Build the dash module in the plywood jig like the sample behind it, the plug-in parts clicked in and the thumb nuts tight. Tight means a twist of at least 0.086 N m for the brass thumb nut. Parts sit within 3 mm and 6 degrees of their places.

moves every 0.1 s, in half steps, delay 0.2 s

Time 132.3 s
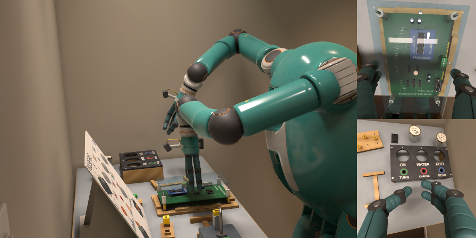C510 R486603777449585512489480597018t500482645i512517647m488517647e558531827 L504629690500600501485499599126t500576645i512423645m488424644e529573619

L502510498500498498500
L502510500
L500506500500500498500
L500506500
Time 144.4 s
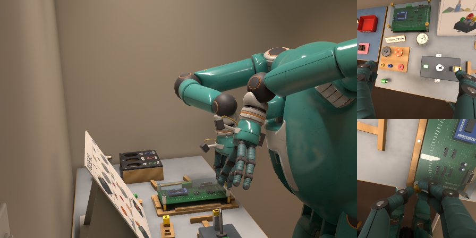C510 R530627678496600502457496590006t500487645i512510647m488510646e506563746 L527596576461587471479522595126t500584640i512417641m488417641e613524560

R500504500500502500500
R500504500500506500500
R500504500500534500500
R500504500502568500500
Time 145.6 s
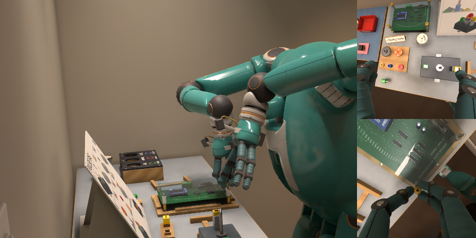C510 R529627678502600505583495556006t500487645i512510647m488510646e507570747 L527596576461588471479522595126t500584640i512417641m488417641e613524560

R500502502500598500500
R500502502500596500500
R498500502502568500500
R498500500502530500500
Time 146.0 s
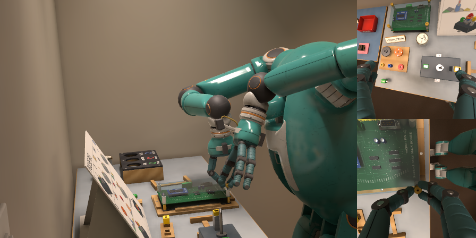C510 R529627678504600502599496490006t500488645i512511647m488510647e508575749 L527596576461588471479522595126t500584640i512417641m488417641e613524560

hold
Rt500506498i500494498m500495498
Rt500505498i500495498
Rt500502499i500498499m500498499
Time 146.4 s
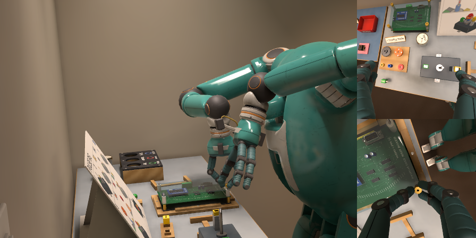C510 R529627678504600502599496484005t500488645i512511647m488510647e509575749 L528596576461587471479522595126t500584640i512417641m488417641e613524560

R500500500t500499500i500501500m500501500
Rt500498500i500501500m500502500
Rt500497500i500502500m500503500
Rt500496500i500503500m500504500
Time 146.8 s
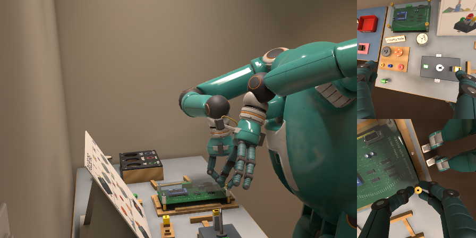C510 R529627678504600502599496484008t500487645i512513647m488512647e509575749 L527596576461587471479522595126t500584640i512417641m488417641e613524560

Rt500495500i500506499m500506500
Ri500506499m500506500
Ri500504499m500503500
Ri500501500
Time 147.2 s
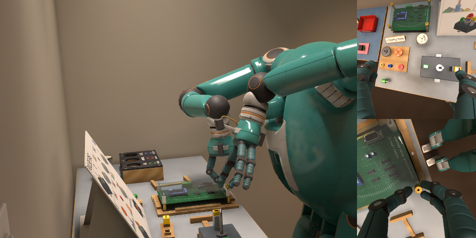C510 R529627678504600502599496484019t500482645i512518646m488518647e509575749 L527596576461588471479522595126t500584640i512417641m488417641e613524560

hold
R500494500
R500488500
R483478506498500502500
R460470514495500505500
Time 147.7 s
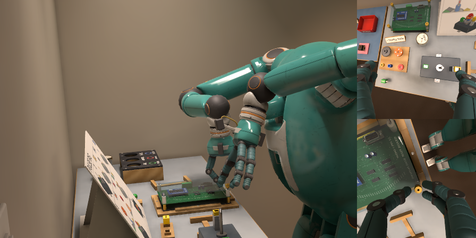C510 R529626678504600502599496484020t500481645i512518646m488518647e508575749 L527596576461588471479522595126t500584640i512417641m488417641e613524560

R436474525488498512500
R421488531481496522500
R419500533478496527500
R425502530477496531500
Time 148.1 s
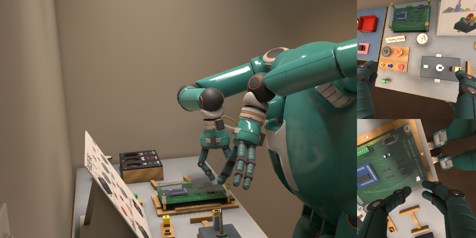C510 R517621683495600494599504485020t500481645i512518646m488518647e507571760 L527596576461588471479522595126t500584640i512417641m488417641e613524560

R427502528479496533500
R427504528483496536500
R417504531487496535500
R406504535492496531500
